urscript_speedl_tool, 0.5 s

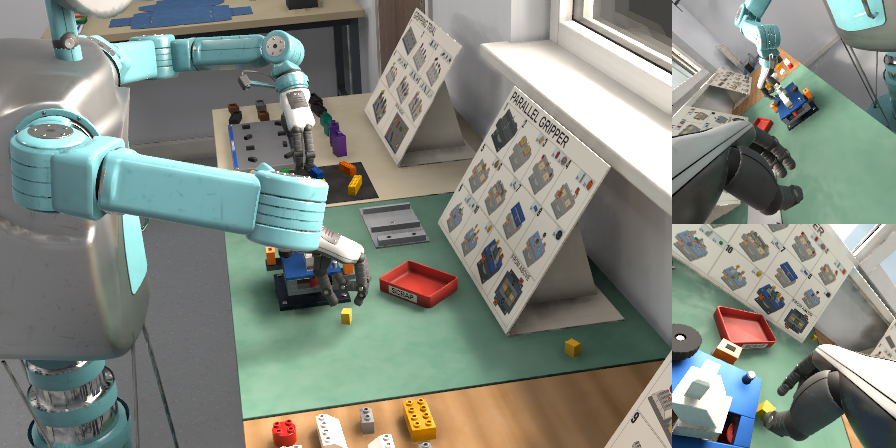R -31 729 1277, 5 100 -1, 98 -5 -21, 14, tips 15 26 125, 16 67 125, 6 44 74. L -110 641 1664, 0 100 1, -34 -1 94, 20, tips 15 -29 124, 24 -64 126, 6 -65 125. Base. Camera 773, -3 42 91, 100 6 0

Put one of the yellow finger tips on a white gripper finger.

speedl(in_tool([-0.001, -0.002, 0.044, 0.00, 0.00, 0.02]), a=5) # right
rq_move(219) # right
set_thumb([0.000, 0.000, 0.000]) # right
set_index([0.000, 0.000, 0.000]) # right
set_middle([0.000, 0.000, 0.000]) # right
speedl(in_tool([0.000, 0.000, 0.000, 0.00, 0.00, 0.00]), a=5) # left
rq_move(200) # left
set_thumb([0.000, 0.000, 0.000]) # left
set_index([0.000, 0.000, 0.000]) # left
set_middle([0.000, 0.000, 0.000]) # left
set_base([0.000, 0.000, 0.000])
